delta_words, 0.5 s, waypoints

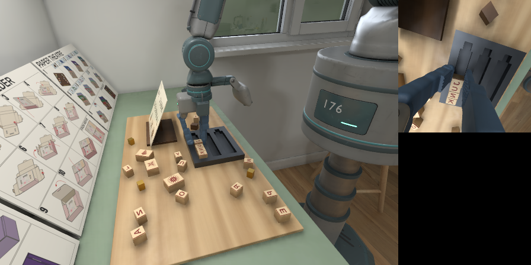R -8 341 537, 0 100 0, 97 0 24, 23. Base. Camera 381, -2 51 86, 100 4 0

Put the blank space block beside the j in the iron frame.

R right 2 tipaway 0 open 15 B500500500
